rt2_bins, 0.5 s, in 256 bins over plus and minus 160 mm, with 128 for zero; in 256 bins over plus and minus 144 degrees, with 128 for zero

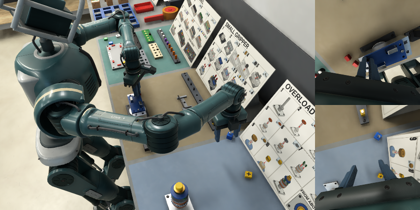R 567 -281 109, 0 -1 -100, 100 0 0, 63. L 306 90 90, 0 1 -100, -64 -77 -1, 9. Base. Camera 200 -889 938, 14 71 -69, 96 -26 -7

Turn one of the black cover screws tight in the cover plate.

0 128 128 128 128 128 128 110 129 128 128 129 128 72 255 128 128 128
